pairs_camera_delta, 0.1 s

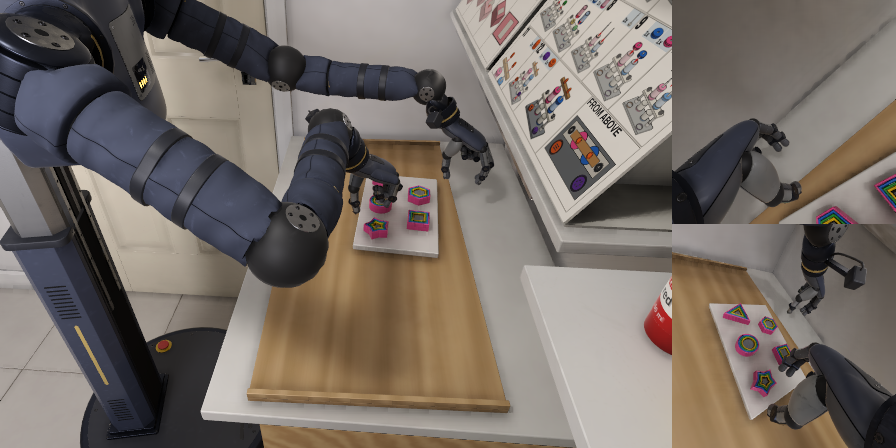R 71 -42 935, -2 77 64, 89 -27 36, 50, tips 15 14 125, 24 79 126, 6 79 125, -10 41 64, -22 40 57. L 292 -111 1056, 0 79 62, -98 -12 15, 55, tips 15 -12 124, 24 -82 125, 6 -82 126, -10 -40 66, -21 -39 59. Base. Camera 660, 0 -79 -62

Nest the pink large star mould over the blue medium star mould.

R: position x=-22 y=+12 z=-16 rotation rx=-0.1 ry=-0.2 rz=+0.2 grip=-1 thumb thumb_x=+0 thumb_y=-1 thumb_z=+0 index index_x=+0 index_y=+0 index_z=+0 middle middle_x=+0 middle_y=+0 middle_z=+0 ring ring_x=+0 ring_y=+0 ring_z=+2 little little_x=+0 little_y=+0 little_z=+1 | L: position x=+0 y=+0 z=+0 grip=+1 thumb thumb_x=+0 thumb_y=+0 thumb_z=+0 index index_x=+0 index_y=+0 index_z=+0 middle middle_x=+0 middle_y=+0 middle_z=+0 ring ring_x=+0 ring_y=+0 ring_z=+0 little little_x=+0 little_y=+0 little_z=+0 | base forward=+0 left=+0 turn_left=+0.0
